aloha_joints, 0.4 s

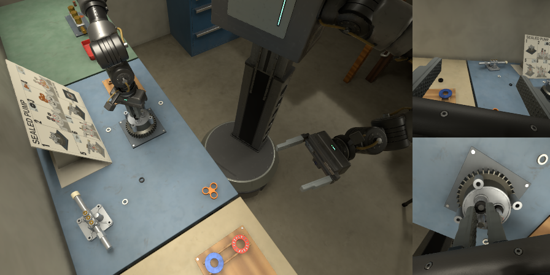R joints 88 31 -108 99 -71 -5 -46, 512 -236 120, 0 0 -100, 39 -92 0, 15. L joints -29 76 -7 133 18 -3 -127, 457 331 304, 84 -54 -7, -55 -84 -5, 110. Torso joints 868. Base. Camera 811 324 868, -43 -32 -84, -61 79 1
[-0.511, 1.334, -0.129, 2.324, 0.314, -0.055, -2.212, 1.00, 1.535, 0.548, -1.884, 1.723, -1.243, -0.081, -0.808, 0.14, 0.868, 0.000, 0.000, 0.000]

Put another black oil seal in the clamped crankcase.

[-0.500, 1.330, -0.134, 2.321, 0.307, -0.056, -2.209, 1.00, 1.506, 0.541, -1.892, 1.695, -1.222, -0.099, -0.828, 0.14, 0.868, 0.000, 0.000, 0.000]
